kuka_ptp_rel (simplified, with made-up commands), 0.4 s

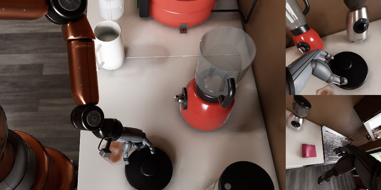R joints -57 39 -34 110 -49 18 72, 489 29 425, 0 0 -100, 100 0 0, 81, tips 13 -10 103, 18 89 104, 3 90 105, -11 90 102. L joints 73 90 48 99 7 -59 -33, 497 357 69, 45 -21 -87, -41 -91 0, 48, tips 13 2 104, 13 -80 105, 6 -37 62, -9 -34 55. Torso joints 427. Camera 700 150 1014, -32 34 -89, 73 68 0

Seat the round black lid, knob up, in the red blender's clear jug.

L: PTP_REL {A1 -0.27, A2 0.36, A3 -0.12, A4 -0.57, A5 0.25, A6 -0.21, A7 0.20}
